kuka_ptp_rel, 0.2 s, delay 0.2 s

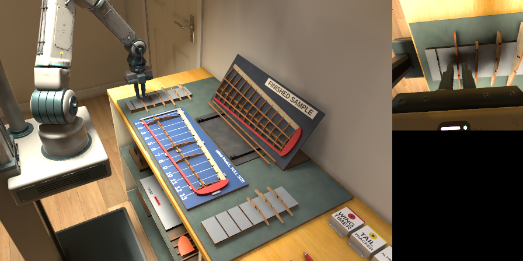R joints -61 31 -33 122 29 35 97, 407 233 66, 0 0 -100, 100 1 0, 15. Torso joints 540. Base. Camera 66 -926 801, 37 69 -62, 89 -46 2

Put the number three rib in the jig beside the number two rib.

PTP_REL {A1 0.34, A2 0.34, A3 0.34, A4 0.09, A5 0.32, A6 -0.42, A7 -0.33}
